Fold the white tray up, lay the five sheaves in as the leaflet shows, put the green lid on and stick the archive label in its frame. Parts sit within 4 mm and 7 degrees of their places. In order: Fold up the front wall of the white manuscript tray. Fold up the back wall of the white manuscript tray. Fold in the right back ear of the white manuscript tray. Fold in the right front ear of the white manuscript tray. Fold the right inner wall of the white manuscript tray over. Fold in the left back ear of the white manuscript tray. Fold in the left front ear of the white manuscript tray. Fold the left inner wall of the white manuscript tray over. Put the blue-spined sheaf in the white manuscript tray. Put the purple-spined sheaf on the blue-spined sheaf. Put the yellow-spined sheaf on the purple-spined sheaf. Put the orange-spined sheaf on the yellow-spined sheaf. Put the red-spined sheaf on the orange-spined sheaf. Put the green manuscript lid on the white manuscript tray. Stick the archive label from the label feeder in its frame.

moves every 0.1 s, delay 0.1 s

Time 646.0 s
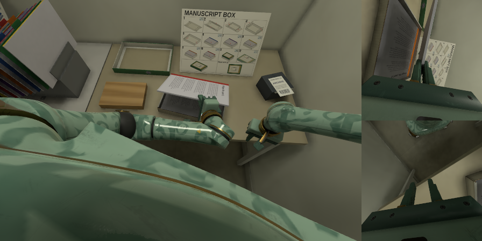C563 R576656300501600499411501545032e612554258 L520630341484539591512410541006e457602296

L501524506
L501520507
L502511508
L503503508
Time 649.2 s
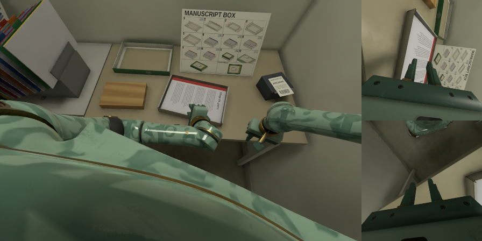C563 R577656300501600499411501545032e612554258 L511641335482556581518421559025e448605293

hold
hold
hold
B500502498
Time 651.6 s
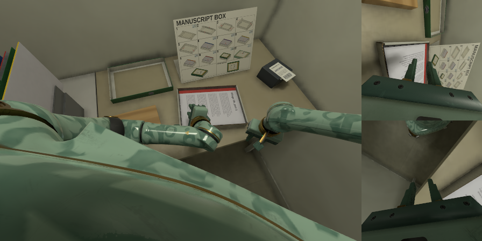C563 R577656300501600499411501545032e612554258 L511641335482556581518421559025e449605293

hold
hold
hold
hold
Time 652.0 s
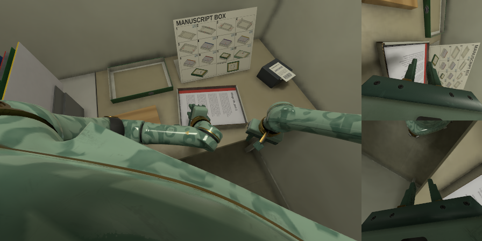C563 R577656300501600499411501545032e612554258 L511641335482556581518421559025e449605293

R498486503507499500500 L498483500497499499500
R494471506515498499500 L493467502494498497500
R489459509521498499500 L484457505490496495500
R485455511523497499500 L474457508487495495500
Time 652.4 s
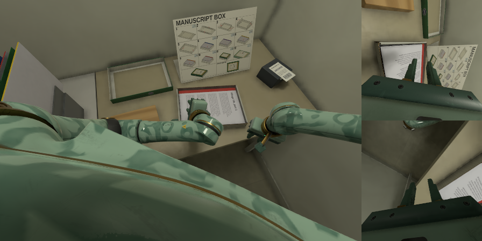C563 R575648302502599513410496543032e615551256 L509632335482562577515425564025e447605292

R482452514524497499500 L463464513486495494500e486504491
R479451515524497499534 L455473517486494494507e482502493
R477451515524497499500 L449483520487494495500
R475451516525497499500 L446492521487495495500
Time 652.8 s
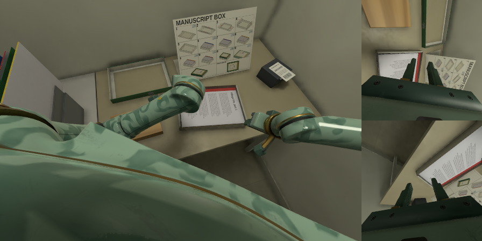C563 R567628308502589546408484536064e621546249 L493619341483578560503439579032e441607288

R473453516525497500500 L445500520488495495500
R472455517525497500500e495508505 L446504520489495496500
R471456517526497499500e491510510 L446509520489495496500
R470459517526497499500 L448513520489496495500
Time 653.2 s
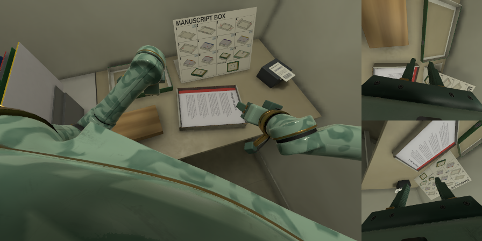C563 R556609315500567574406474524066e621548249 L470619350486589544493455589032e428605287

R470461517527497499500 L448517519489496495500
R470465516527497499500e483522514 L450520519489496496500
R470472514528496499500e480523514 L452523518488496496500
R472478513529496499500e478524513 L453526518488496495500
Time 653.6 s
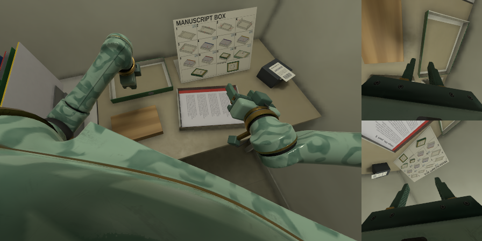C563 R544593322497535594405469508066e615555254 L449627358490596527485471595032e413598289

R475486512530497499500e478531507 L455531516488495494500
R478495509530497499500e478537500 L458535514487495494500
R483505505527497498500e481538494 L467535510488495495500
R489510502521497498500e484529493 L478530507490496496500
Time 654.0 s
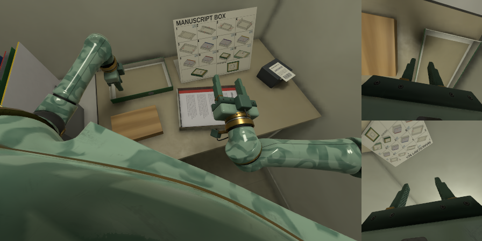C563 R534589327493494600405471491066e606568258 L430641365497600508477492597032e408595291

R494508500513498499500 L489518503494498498500
hold
L500501499
hold
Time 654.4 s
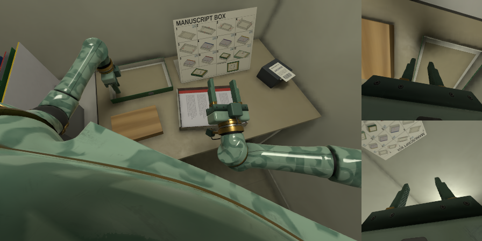C563 R532591327490479597405474485066e602576256 L426647366500600500474500597032e410594295

hold
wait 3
L500499500
L499499501
hold
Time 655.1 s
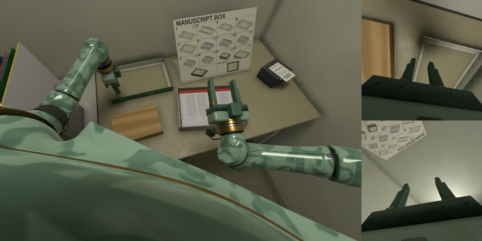C563 R532592327490479597405474485066e602576256 L426648366500600500474500597032e410594295

hold
hold
L507516498
L513531497499501500500
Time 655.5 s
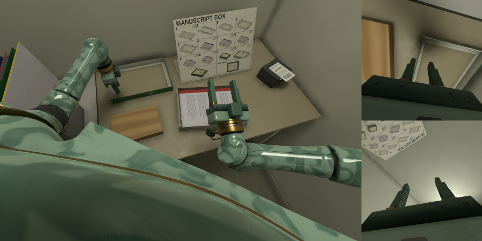C563 R532592327490479597405474485066e602576256 L426648367500600501474499597032e410594295

L511535497
L506529499
L502525499
L500522499501500500500
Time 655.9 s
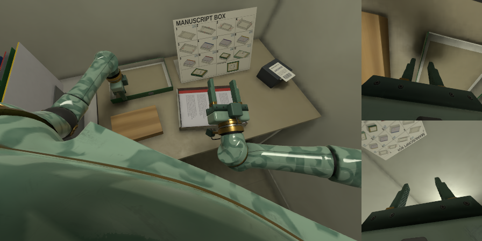C563 R532592327490479597405474485066e602576256 L430662366500600499475501597032e415596295

L500513500
hold
hold
L500500499500500500468
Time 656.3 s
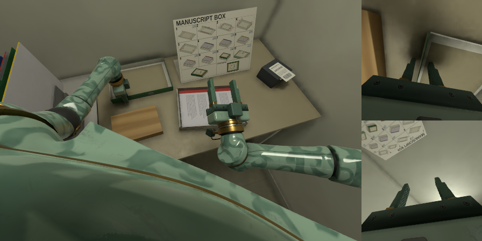C563 R532592327490479597405474485066e602576256 L430667366500600500475500597032e417597296

hold
hold
L500499500
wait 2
L500497500
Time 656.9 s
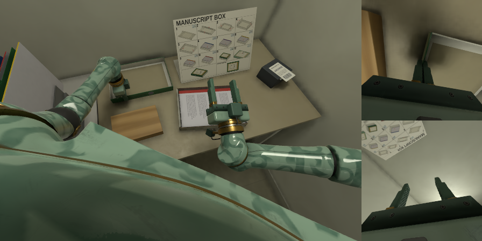C563 R532592327490479597405474485066e602576256 L430667366500600500475500597001e417597296

L500487500
L500478500
L500483500
L500493500
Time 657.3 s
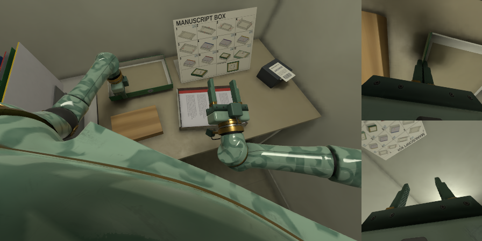C563 R532592327490479597405474485066e602576256 L430661366500600500475500597001e415596295

hold
L500499500
hold
hold
L504492500504499493500
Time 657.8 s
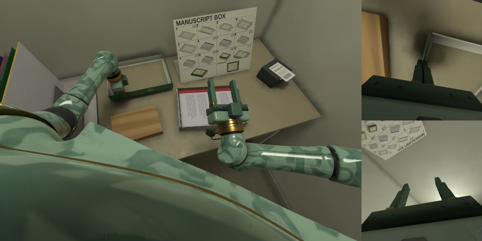C563 R532592327490479597405474485066e602576256 L430660366500600499475501597001e415596295

L509484501507498487500
L514477501510498482500
L518475501511497480500e491507478
L522472501512497479500e495508477
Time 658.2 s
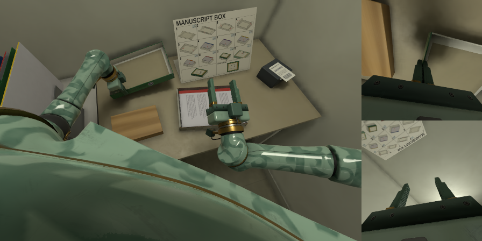C563 R532592327490479597405474485066e602576256 L434653366519598510472496596001e411597290

L525471502512497479500e499509479
L528469502512498479500e503509480
L531470501512498479500e508510482
L534468502512498479500e513511482
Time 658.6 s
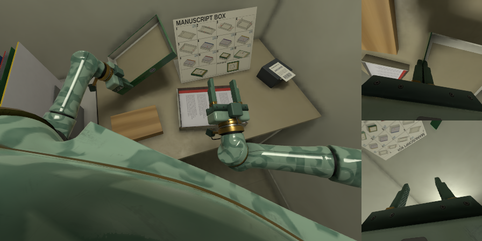C563 R532591327490479597405474485066e602576256 L445641367547584527466489593001e410600281

L536468501512499480500e517512484
L538468501512499482500e520513486
L541468500513500482500e524513487
L543468499513500482500e528512488
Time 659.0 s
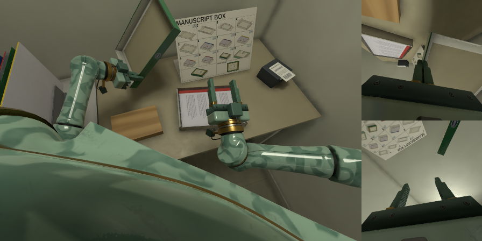C563 R531591327490479597405474485066e602576256 L461628367567562541460483590001e416605274

L546468498512501483500e531511490
L549470497511502484500e533510493
L551472496511504486500e534508495
L553475493510506488500e534506498
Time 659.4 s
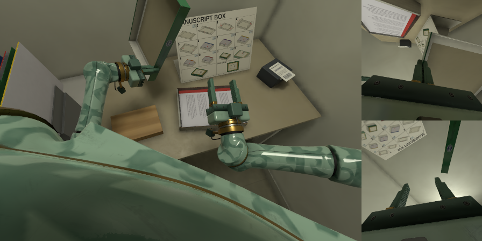C563 R532591327490479597405474485066e602576256 L481615366580536547458478588001e429610269

L555480490509508490500e531504500
L556487485506511493500e526502503
L555494479503514497500e520500506
L549500473499517500500e511499508
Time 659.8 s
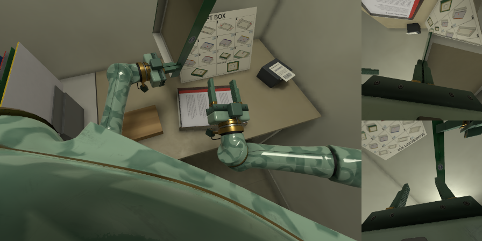C563 R531591327490479597405474485066e602576256 L505608361590521539467474591001e442612269

L544505468496517502500e506499508
L534506466495514503500e504500501
L525506469496509503500
L513503480
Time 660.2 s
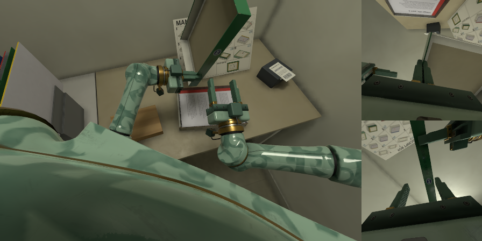C563 R531591327490479597405474485066e602576256 L522609348595525518488478597001e446611271

L505501492
R500500500 L500500499
hold
hold
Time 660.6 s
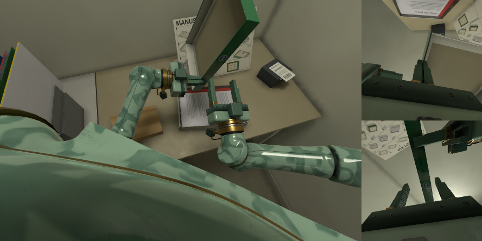C563 R532591327490479597405474485066e602576256 L524610344595526516490479597001e447612269

hold
R496495514500499501500
R493492528
R492490533499500501500
R494491530e490497511
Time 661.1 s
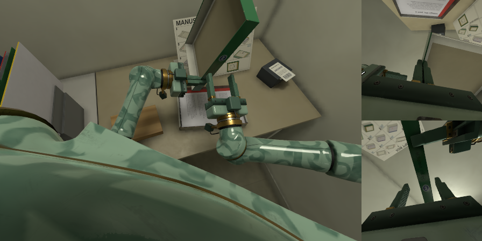C563 R530590333490479597405473484066e600574259 L524610345595526516490479597001e446612269

R496492527e491497509
R497494524
R498496515
R500498506500500500460
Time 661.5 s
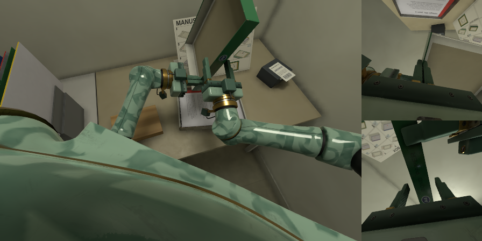C563 R528587345490479597405473484066e595573263 L524610345595526516490479597001e446612269

R500499500500500500460
R500500499500500500460
R500500499500500500490
R500500499500500500490
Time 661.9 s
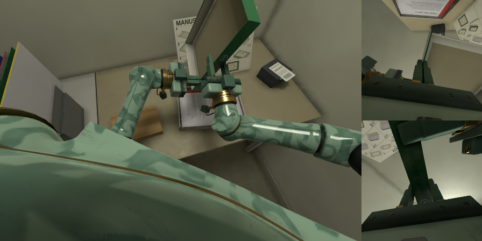C563 R528587347490479597405473484035e595572264 L524610345595526515490479597001e446612269

R500500499500500500490
L500499499500500500531
hold
hold
hold
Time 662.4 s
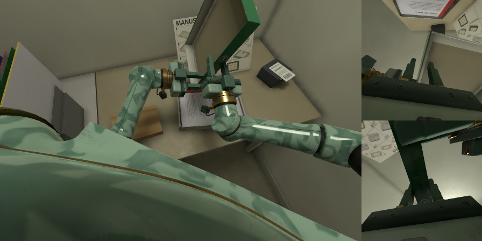C563 R528587346490480597405472485035e595573264 L524610344595527515490479597032e446612269

L497499499
L485496497
L471492495
L464490493
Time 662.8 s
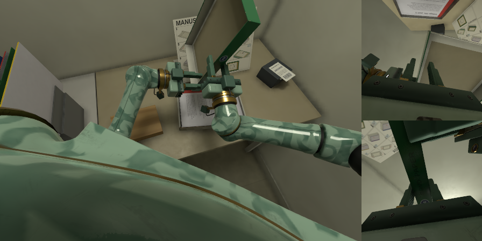C563 R528587346490480597405472485035e595572264 L520609344595527516490479597032e444612269

L464489494e473498495
L463489497500501500500e473496498
L460490502e470494503
L454495509500501501500e467491507
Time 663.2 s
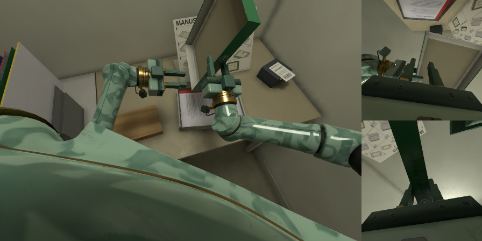C563 R528587347490480597405472484035e595573264 L504605342595527516490479597032e432611267

L449503516500501501500e468490511
L451517521501501502500e476490512
R500499499500500498500 L457529522e485493512
R501496496499499490500 L469535517e495497509
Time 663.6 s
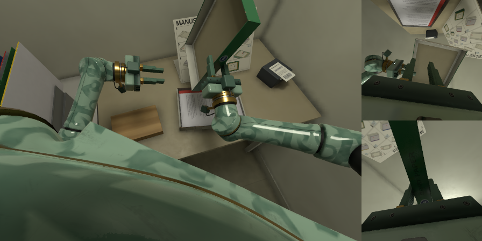C563 R528587346490480597405473485035e595573264 L483609350595529515492478597032e420607271

R502494491499499481500 L481535511500500501500e502500506
R504496488498499473500 L492522505
R506502487498499468500e516469504
R508509488497498466500e513468505 L500501499500500501500
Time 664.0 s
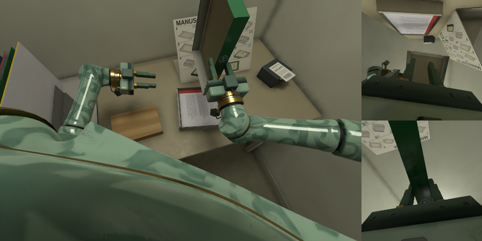C563 R529586343483488598401503483035e600566264 L476620354595529514492478597032e419606273

R508515490497498466500e509473504
R510522491497499466500e504478505
R510527492497499467500e500482506 L500499500
R510531493497499467500e499491504
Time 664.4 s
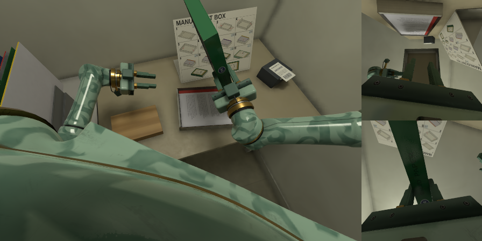C563 R533593338478503597415549479035e604554266 L476620354594530514492478597032e419606273

R511534493497499467500e501504498
R511537494497499467500e502514494
R511539495497499467500e501519492
R510539495497499468500e499522492
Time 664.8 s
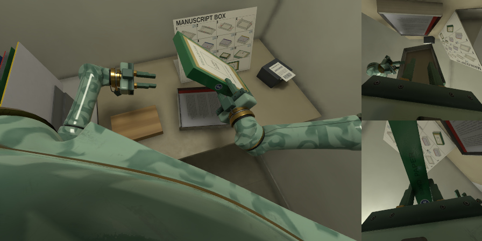C563 R538608336481518596449582474035e604554266 L476620354594530514492478597032e419606273

R509538496497499468500e497524492
R506534497497499471500e494521496
R504527497498499476500
R502516498499499486500
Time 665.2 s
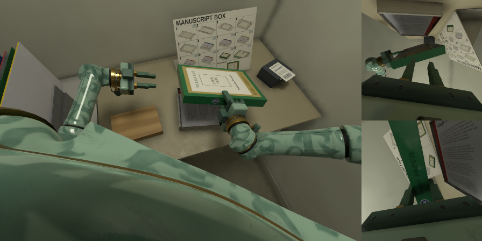C563 R541624334489530595490595469035e603563264 L476620354594530514492478597032e419606273

R501504499
hold
hold
hold
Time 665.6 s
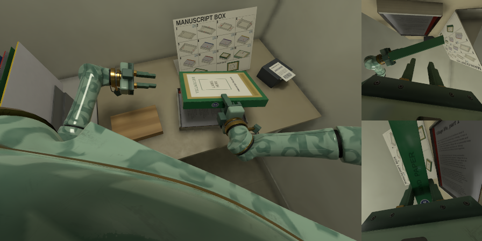C563 R542626334491531595497595468035e601564264 L476620354594530514492478597032e419606273

R498512501e496515494
R496525502501501501500e491525492
R497528501
R498523500
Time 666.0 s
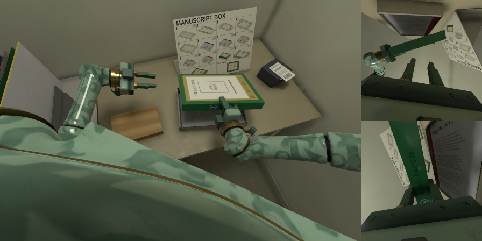C563 R541633334491530595496595469035e599569263 L476620354594530514492478597032e419606273

R499519499501500501500
R499515499
R495510498501500500500
R491505498501500500500
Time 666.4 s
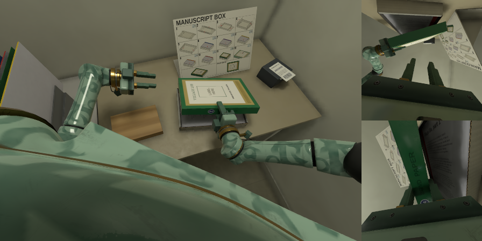C563 R540641334491529595495595470035e595576261 L476620354594530514492478597032e419606273

R489502498502500500500
R489502498
R492504498502500498500
R494507498502500496500
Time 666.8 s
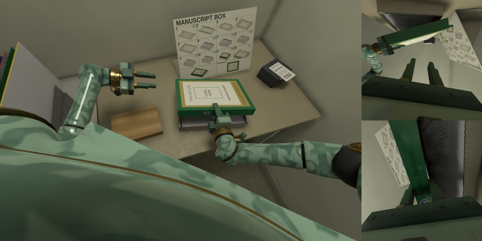C563 R536642334492528596496596472035e592579261 L476620354594530514492478597032e419606273

R496508498502499495500
R497508497501499496500
R498506495502499498500e495503500
R500505493
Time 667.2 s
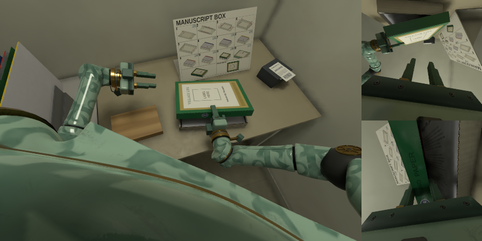C563 R535646333494526596502597474035e588582261 L476620354594530514492478597032e419606273

R502505492502499500500
R502505491502499500500
R502505491503500500500
R502505491503501501500e500510489
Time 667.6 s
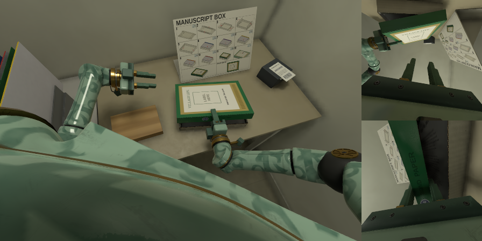C563 R535648330493523597503597478035e588584259 L476620354594530514492478597032e419606273

R502505493502501501500e500510488
R501506496502500501500e499509490
R501507497502501500500
R501506497501501500500
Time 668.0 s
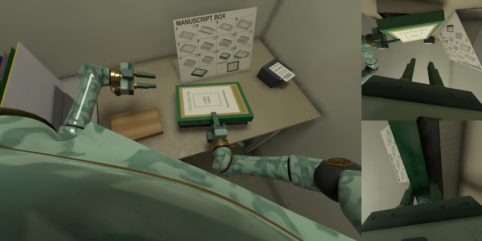C563 R536651328493517598502598483035e587588255 L476620354594530514492478597032e419606274

R501504497500501500500
hold
hold
hold
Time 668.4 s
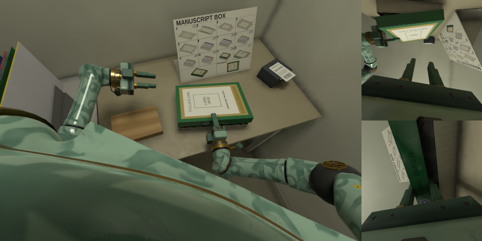C563 R536652328493516599502599485035e585590254 L476620354594530514492478597032e419606273

R501500498498501500511
hold
hold
R500500500
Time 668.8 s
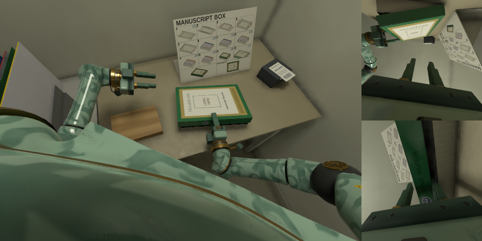C563 R536652327494517598502599483046e586590254 L476620354594530514492478597032e419606274

R501498490
R502495472
R503484467
R503468478e525488493
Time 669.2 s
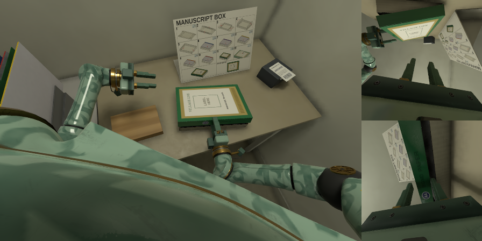C563 R537651320494518598502598482046e589590251 L476620354594530514492478597032e419606273

R504466495495500500460e525478505
R505479510484500499460e521470515
R506493518475500498469e515465522
R507499521472500499500e509461527
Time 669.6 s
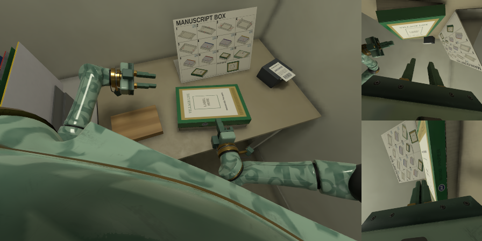C563 R538640319494533594503594467002e599583252 L476620354594530514492478597032e419606273

R505501516478500499500
R502500507489500500500
R500500501496500500500
hold
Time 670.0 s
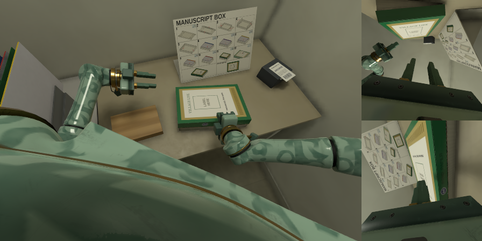C563 R540641325495556583504583445000e601570260 L476620354594530514492478597032e419606273

R500499500
hold
hold
hold
hold
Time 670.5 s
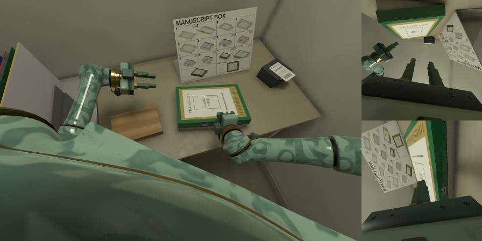C563 R540640325495556583504583444000e601570261 L476620354594530514492478597032e419606273

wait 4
R498508516499501500500
R496517531498501501500
R495520534497501501500
R496518525
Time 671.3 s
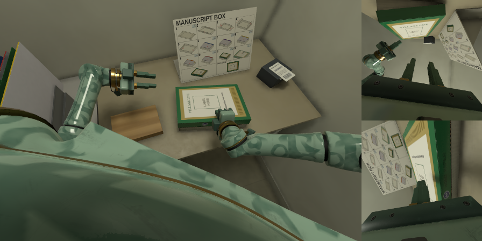C563 R540644331495557582503582443000e597571264 L476620354594530514492478597032e419606274

R497516512e485504507
R499514500
R501507492
R501501487
